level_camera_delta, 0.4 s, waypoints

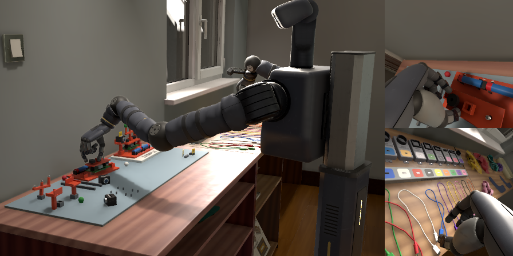R 243 341 2163, 8 100 3, -27 -1 96, 13, tips 15 27 124, 15 66 126, 7 44 74, -10 40 66, -22 39 60. L -362 473 1651, 0 100 0, 93 0 36, 18, tips 15 -24 125, 15 -70 126, 6 -43 74, -10 -41 66, -21 -39 59. Base. Camera 551, 0 21 98, 100 -2 0

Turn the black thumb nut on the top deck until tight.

R500499499500500500499t500500500i500500500m500500500r500500500l500500500 L500502500500500500500t500500500i500500500m500500500r500500500l500500500 B500500500
